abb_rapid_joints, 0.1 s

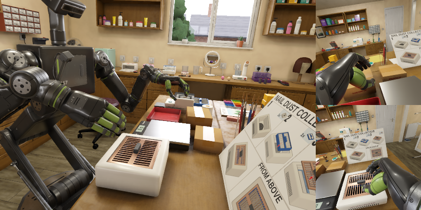R joints 35 50 -12 112 -110 64 -129, 528 -214 181, 16 72 -68, 99 -11 12, 42, tips 15 20 124, 21 75 125, 4 77 125, -12 75 122, -27 77 109. L joints 21 25 -1 129 15 -74 48, 537 247 162, 61 -31 -72, -77 -41 -48, 40, tips 15 -20 124, 21 -75 126, 4 -75 125, -12 -76 122, -27 -75 109. Torso joints 265. Base. Camera 874 -617 394, -44 85 -30, 88 48 6
T_ROB_R: MoveAbsJ [35.2,49.8,-12.4,111.6,-110.2,64.5,-128.7], vmax, fine, tool0;
T_ROB_R: g_MoveTo 41.7;
T_ROB_R: Set_thumb [15.2,19.7,124.1];
T_ROB_R: Set_index [21.0,75.3,125.3];
T_ROB_R: Set_middle [4.0,77.4,125.3];
T_ROB_R: Set_ring [-12.4,74.9,121.8];
T_ROB_R: Set_little [-27.3,77.0,109.4];
T_ROB_L: MoveAbsJ [20.9,25.2,-1.3,128.7,14.7,-73.9,48.2], vmax, fine, tool0;
T_ROB_L: g_MoveTo 40.0;
T_ROB_L: Set_thumb [15.1,-19.8,124.5];
T_ROB_L: Set_index [21.0,-74.6,125.6];
T_ROB_L: Set_middle [4.1,-75.2,125.4];
T_ROB_L: Set_ring [-12.5,-75.6,121.7];
T_ROB_L: Set_little [-27.2,-75.4,109.4];
Set_torso [264.8];
Set_base [0.0,0.0,0.0];

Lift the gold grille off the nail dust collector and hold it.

T_ROB_R: MoveAbsJ [39.7,48.8,-17.7,110.5,-113.0,66.4,-133.9], vmax, fine, tool0;
T_ROB_R: g_MoveTo 38.9;
T_ROB_R: Set_thumb [15.2,18.7,124.1];
T_ROB_R: Set_index [21.0,74.3,125.3];
T_ROB_R: Set_middle [4.0,75.4,125.3];
T_ROB_R: Set_ring [-12.5,72.8,121.8];
T_ROB_R: Set_little [-27.3,74.5,109.5];
T_ROB_L: MoveAbsJ [28.0,22.4,-12.9,127.3,7.0,-81.0,45.9], vmax, fine, tool0;
T_ROB_L: g_MoveTo 36.8;
T_ROB_L: Set_thumb [15.1,-20.4,124.4];
T_ROB_L: Set_index [21.0,-72.2,125.6];
T_ROB_L: Set_middle [4.1,-72.7,125.4];
T_ROB_L: Set_ring [-12.5,-73.1,121.7];
T_ROB_L: Set_little [-27.2,-75.4,109.1];
Set_base [0.0,-0.1,0.0];
